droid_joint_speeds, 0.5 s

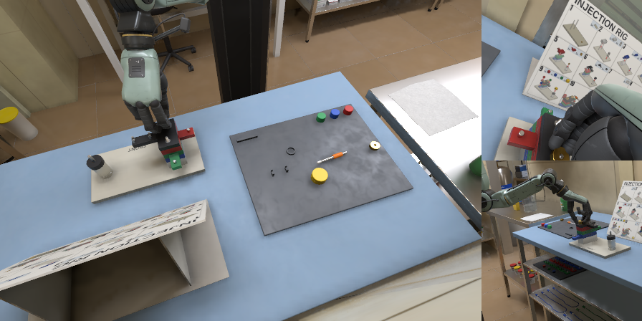R joints 13 1 108 14 -74 -22, 568 -46 131, 0 0 -100, 99 17 0, 14, tips 19 39 148, 31 70 149, 8 75 150, -13 48 74. Torso joints 839. Base. Camera 936 246 600, -51 -14 -85, -20 98 -4

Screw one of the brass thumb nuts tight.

[-0.38, -0.04, 0.04, -0.93, -0.02, 1.50, 1.00, 0.006, 0.022, -0.012, -0.002, -0.009, -0.004, -0.001, -0.015, -0.008, 0.000, 0.004, -0.009, 0.000, 0.000, 0.000, 0.000]
